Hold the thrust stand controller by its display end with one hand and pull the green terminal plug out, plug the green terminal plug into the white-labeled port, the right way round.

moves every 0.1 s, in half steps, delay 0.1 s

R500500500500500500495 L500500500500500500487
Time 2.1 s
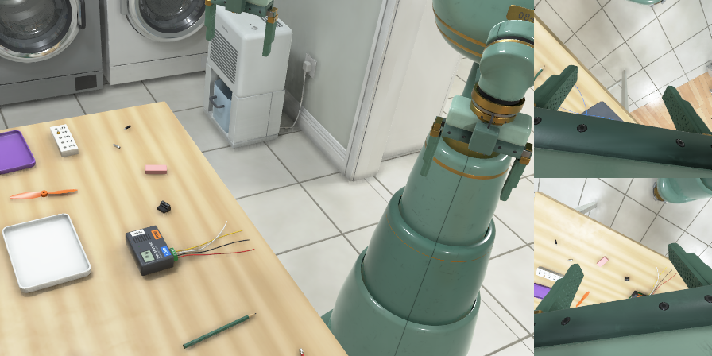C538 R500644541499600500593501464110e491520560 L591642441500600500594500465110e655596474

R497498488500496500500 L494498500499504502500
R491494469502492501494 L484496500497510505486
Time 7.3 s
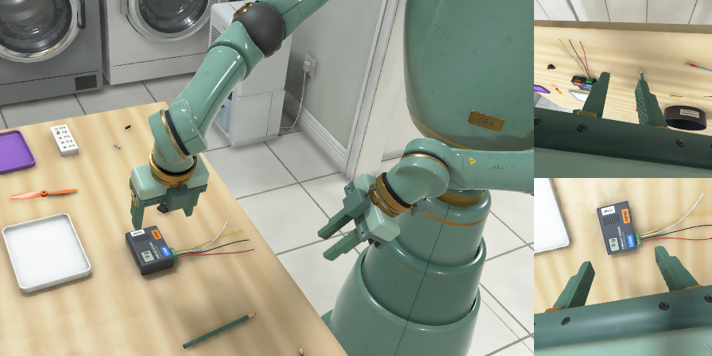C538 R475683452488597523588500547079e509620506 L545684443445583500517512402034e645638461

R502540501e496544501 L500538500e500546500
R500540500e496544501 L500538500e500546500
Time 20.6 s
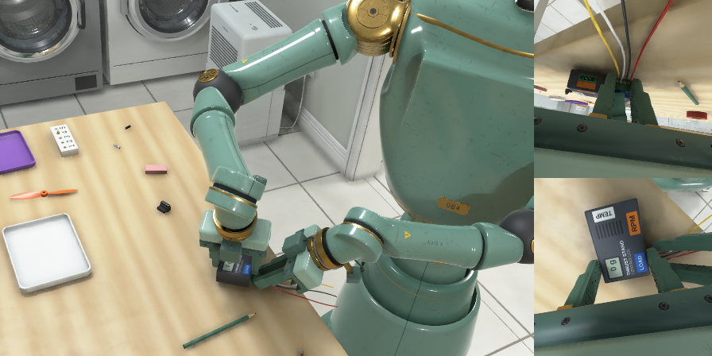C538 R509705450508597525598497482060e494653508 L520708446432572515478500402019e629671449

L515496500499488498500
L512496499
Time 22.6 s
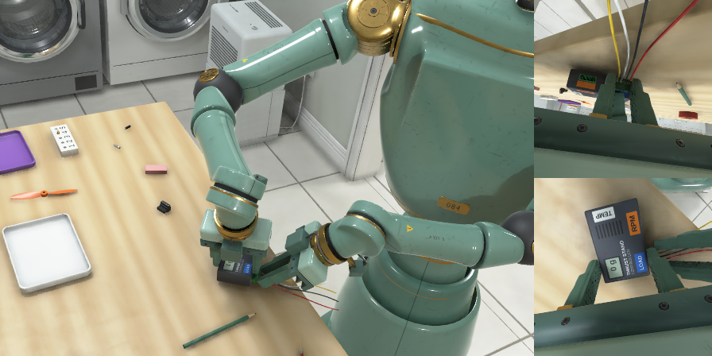C538 R509705451508596525598497482060e494653508 L521707446432573510485500401019e630672450

R487504504
hold
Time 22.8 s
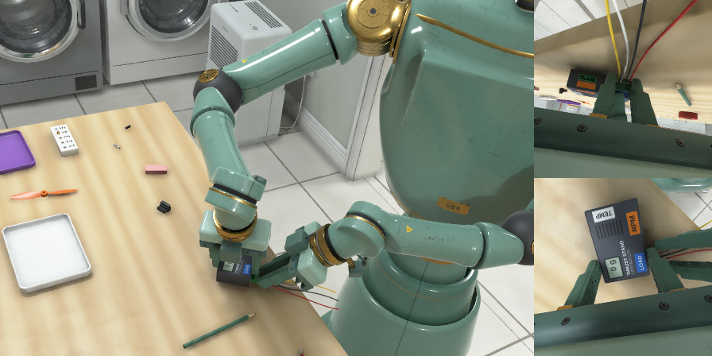C538 R509705451508596525598497482060e494653508 L521708446432573510485500401019e630672450

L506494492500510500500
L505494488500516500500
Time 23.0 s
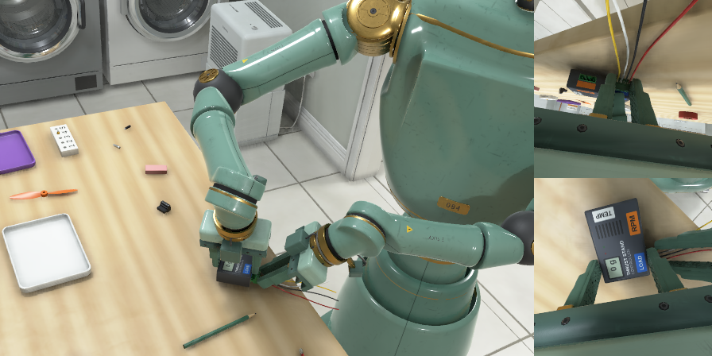C538 R509705451508596525598497482060e494653508 L521708446432572511484500401019e630672450

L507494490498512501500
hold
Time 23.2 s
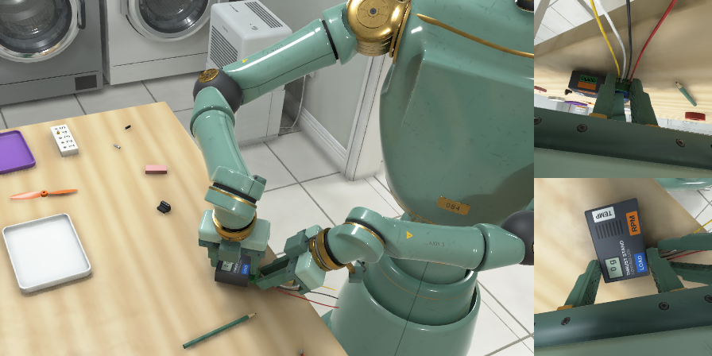C538 R507705451505597525598500481060e494653508 L522707445433572516477500403019e630671448

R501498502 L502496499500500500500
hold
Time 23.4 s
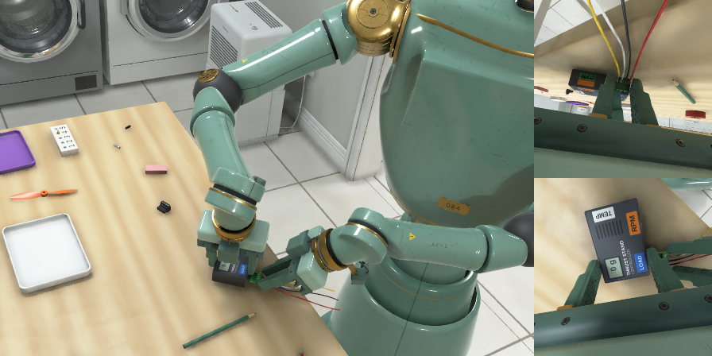C538 R507706451505597526598500482060e494653508 L522707445433572516477499403020e630671447

hold
hold
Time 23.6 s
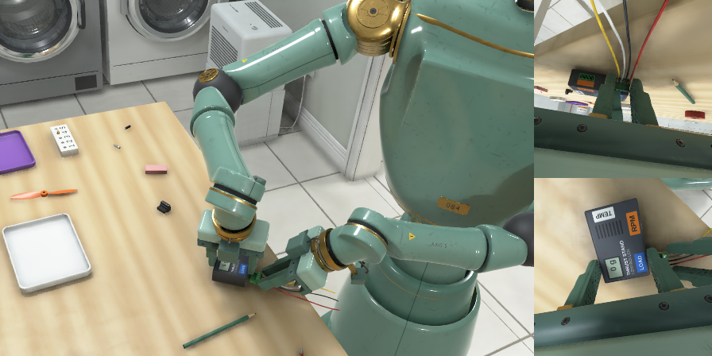C538 R507705451505597526598500482060e494653508 L522707445433572516477500403019e630671447

hold
R500498500500508500500 L506500500
R498498499500516500500 L510500499500498500500
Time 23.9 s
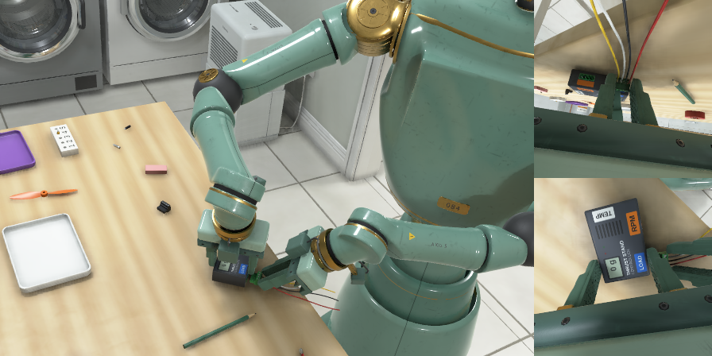C538 R507705451505597526598500482060e494653508 L522707445433572516477500403019e630671447

R497498497500526500500 L516500498499496498500
R496498495500532500500 L518500499499496498500
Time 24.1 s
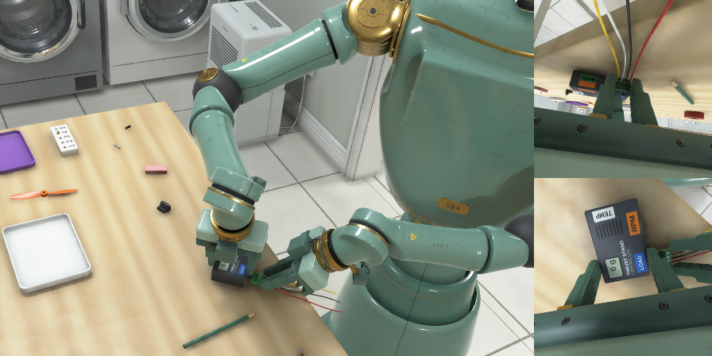C538 R506705451506597525597500476060e494653508 L523707444433572515477500403019e631671447

R495498495500536500500 L517500501500496500500
R495498495500536500500 L515500502499496498500
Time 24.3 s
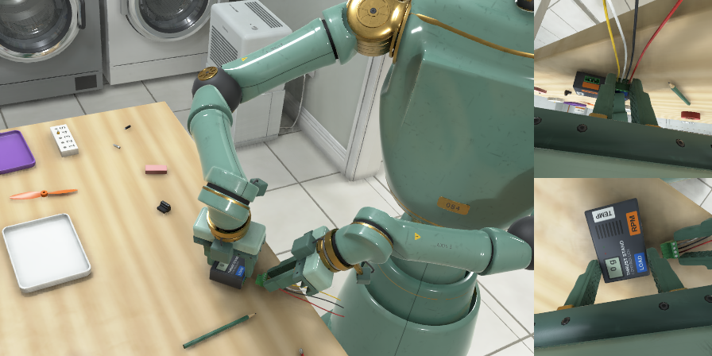C538 R506705450509597524594500465060e494652508 L525707444433573514479500402019e633673447

R495498495500536500500 L513500503501496498500
R495498497500536500500 L513500503500496500500
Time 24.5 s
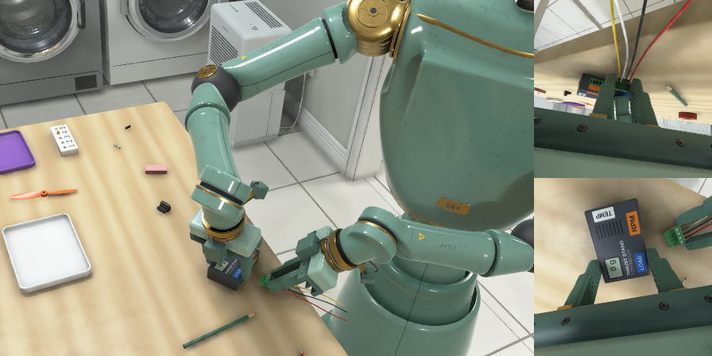C538 R505705450512597523588500452060e493651509 L526707444433573513481500402019e634674447

R495498497500536500500 L511500503500494500500
R497498497500536500500e499502511 L509500504499494498500
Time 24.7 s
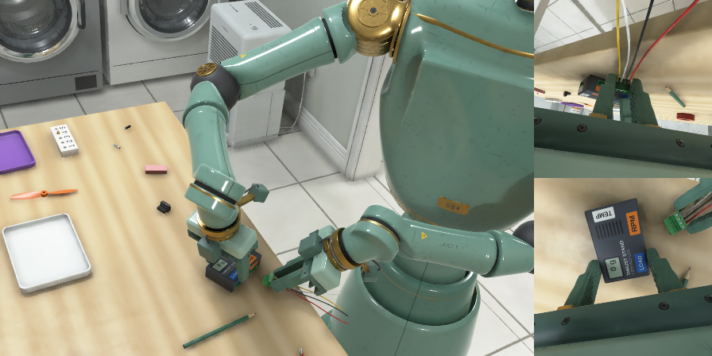C538 R505705449516597521578500438060e492650510 L528707445433573512483500402019e636675447

R497498497500536500500 L506500507499496498500
R498500499500536500500 L506500507499496498500
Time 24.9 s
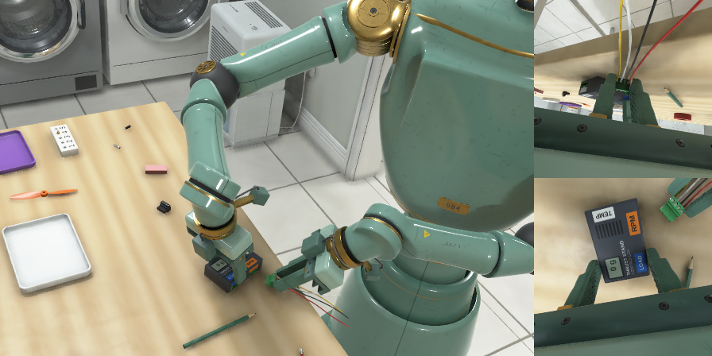C538 R504705449518597519571500430060e492651510 L529707445433574510485500401019e637676447

R498500499500536500500 L504500507501496498500
R498498499499536498500 L502500506500496500500
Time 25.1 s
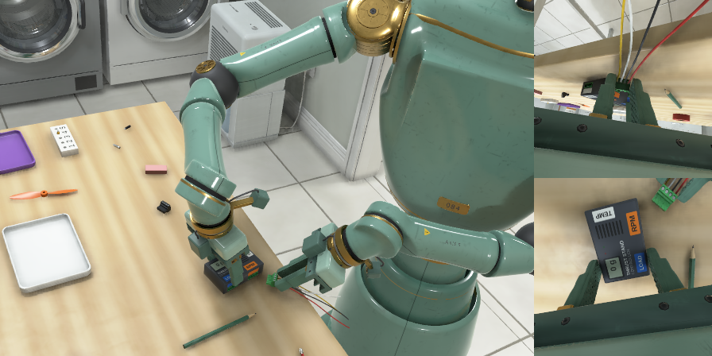C538 R504706449520597516561500421060e492651512 L529708445434574509486500401019e637676448

R496498499500538500500 L500500506500496500500
R498498499500538500500 L500500506499494498500
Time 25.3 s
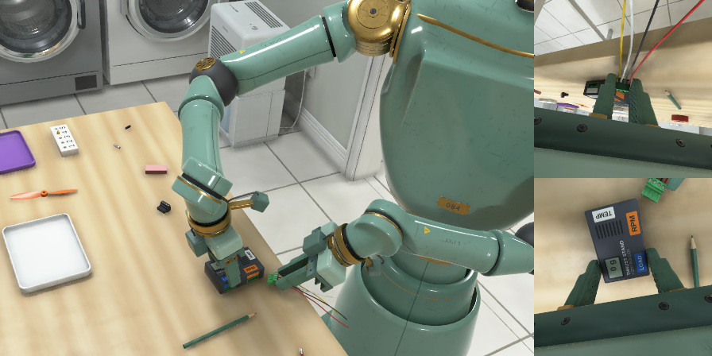C538 R504706448523596513550500413060e492650513 L529708446434575509488500401019e637676448

R500500500500536500500 L500500506
R498500501500536500500 L498500507499496498500
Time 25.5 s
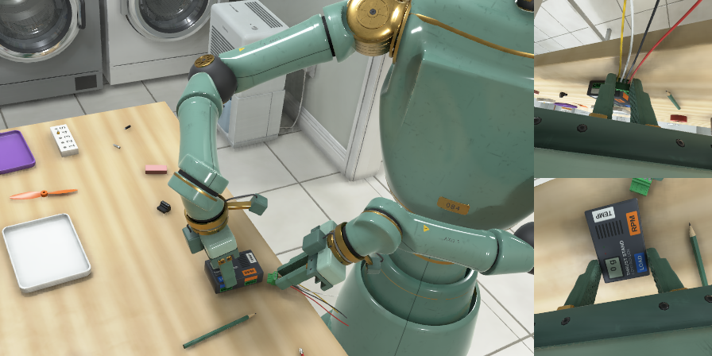C538 R503706448524597510537500407060e491649515 L529708447434575507490500401019e637677449

R498500501500536500500 L495500505500494500500
R498500501500536500500 L495500504500494500500
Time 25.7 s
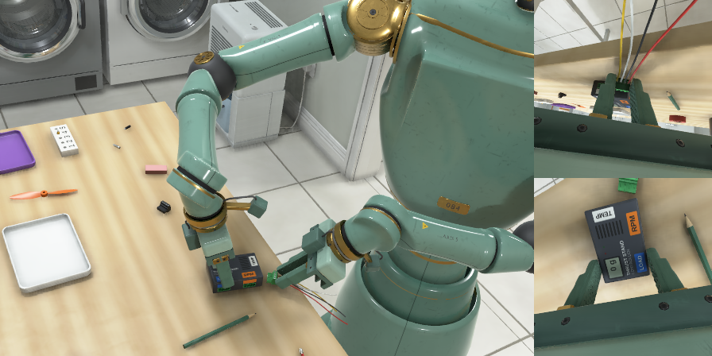C538 R503706448525597506524500403060e490649516 L529708447435575506491500400019e636677450

R500500500500532500500 L495500504
R502500499500526500500 L495500504499498498500
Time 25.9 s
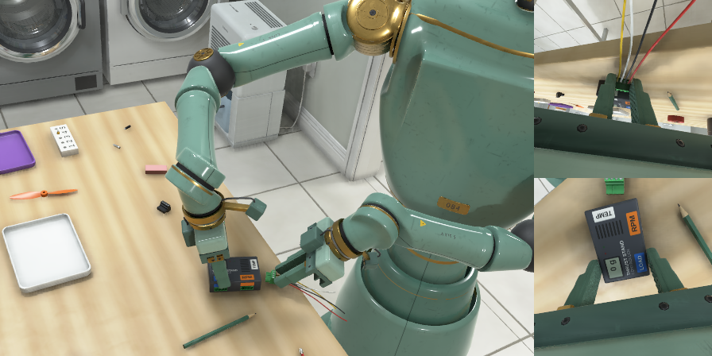C538 R503706448526597502508500400060e490648519 L528708448434575505494500400019e636677451

R501500502500520500500 L496500501499498498500
R501500502502512499500 L496498501500498500500
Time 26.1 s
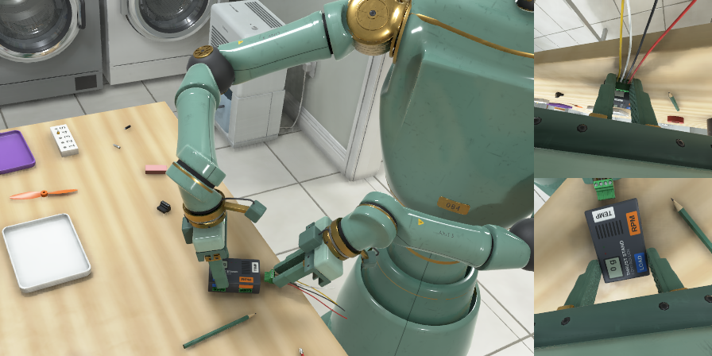C538 R503706448526597500501500400060e490648520 L528708448435576504494500400019e635677451

R501500502502506499500
hold
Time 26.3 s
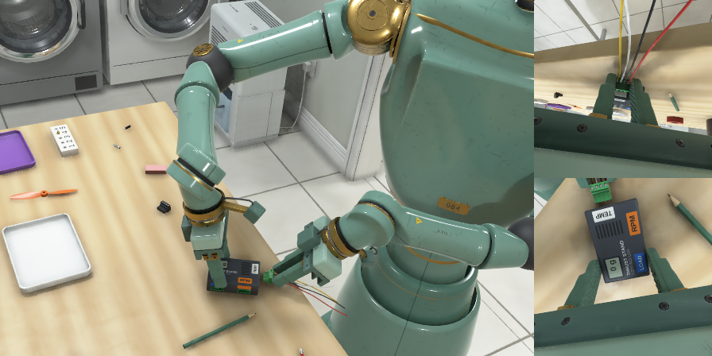C538 R503706448526597499495500400060e489647520 L527708448435576504495500400019e635676451

hold
L498500501501498502500
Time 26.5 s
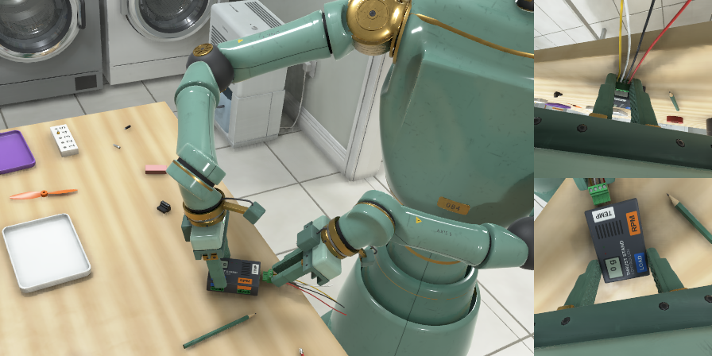C538 R503706448526597499494500400060e489647520 L527708448435576504495500400019e635676451

L494500502501496504500
L492498502
